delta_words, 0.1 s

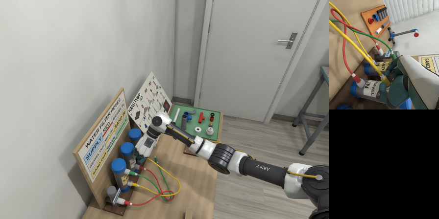R -128 842 588, -50 86 12, -23 0 -97, 7, tips 19 32 106, 18 62 108, 7 46 62, -10 43 56, -22 42 51. Base. Camera 1001, 0 67 74, 100 1 0

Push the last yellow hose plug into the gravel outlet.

R right 0 tipaway 0 open 10t499493502i499507500m500499506r500497504l500499503 B500500500
